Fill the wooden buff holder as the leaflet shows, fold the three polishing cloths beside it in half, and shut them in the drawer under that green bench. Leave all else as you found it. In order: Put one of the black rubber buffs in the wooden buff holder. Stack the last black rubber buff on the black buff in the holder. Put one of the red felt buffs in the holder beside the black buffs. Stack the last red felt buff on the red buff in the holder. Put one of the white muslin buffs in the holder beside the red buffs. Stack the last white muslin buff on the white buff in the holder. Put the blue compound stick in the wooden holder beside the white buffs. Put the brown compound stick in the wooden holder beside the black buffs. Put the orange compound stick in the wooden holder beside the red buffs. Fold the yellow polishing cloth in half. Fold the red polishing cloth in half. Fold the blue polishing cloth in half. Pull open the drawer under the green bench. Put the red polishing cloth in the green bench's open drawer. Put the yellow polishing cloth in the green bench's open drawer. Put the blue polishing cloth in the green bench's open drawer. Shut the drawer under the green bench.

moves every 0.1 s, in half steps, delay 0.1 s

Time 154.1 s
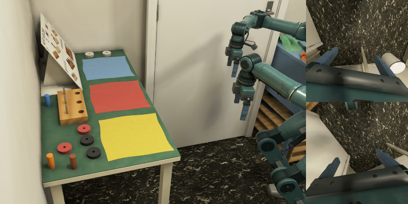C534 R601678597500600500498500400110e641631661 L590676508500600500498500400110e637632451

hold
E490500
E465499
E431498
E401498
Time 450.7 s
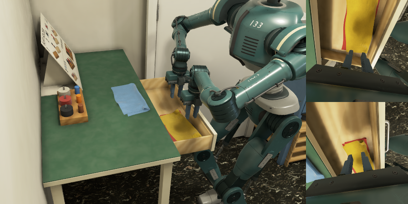C534 R528693563495600498595506530029e537633639 L541694522495600499595505530029e553628449

R459452510 L460452508
R452464514 L454462513
R445476521500500500503 L448474519500500500503
R440488523 L443488522
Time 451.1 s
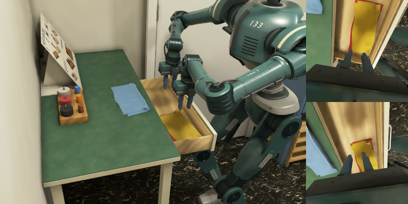C534 R519685566495600498595506530032e535628641 L532685524495600499595505530032e550623453

R438494523 L442496524
R440500523 L442500526
R440500525500500500503 L441500528
R440500525 L442500526
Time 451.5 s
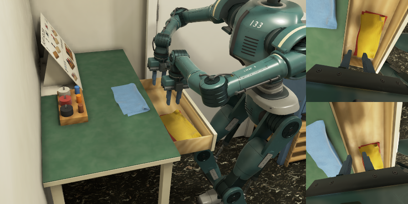C534 R506684571495600498595505531035e535625642 L519684529495600499595505530032e547622461

R440500525 L442500526499500502504
R440500525 L442500526
R440498525 L442500526
R440500525 L440500525
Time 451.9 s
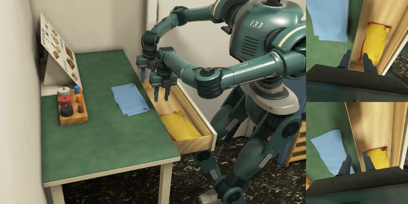C534 R493684576495600498595505531035e534624641 L507684535495600498595505530036e544621472

R442502524500502500503 L442500524
R450506520 L451506522
R461512517499500502500 L461512517
R476520509 L478520510
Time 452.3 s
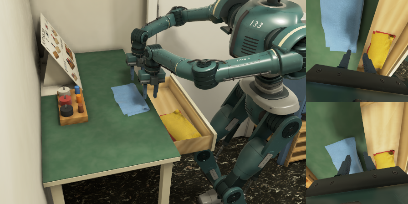C534 R481685581496600498595505530038e532624639 L495684540495600498595505530036e544620483

R491524503 L491524503
R498520499 L497520501
R500512500 L499514502
R500506500
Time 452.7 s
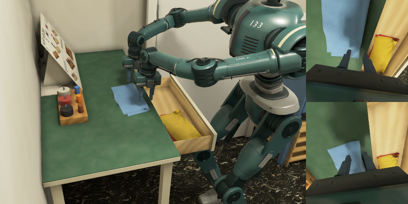C534 R479689582495600498595505530038e532626638 L493689540495600498595505530036e545621486

L500502500
hold
hold
hold
R501504503 L500504500
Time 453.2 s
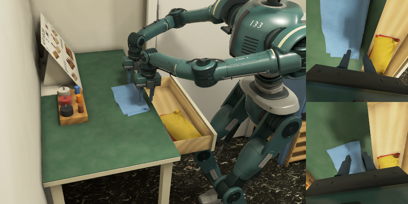C534 R479689582495600498595505530038e532626638 L493689540495600498595506530036e545622486

R501512503 L500512500
R503518503 L500518500
R504522501 L500522500501500498500
R504518501 L501518498
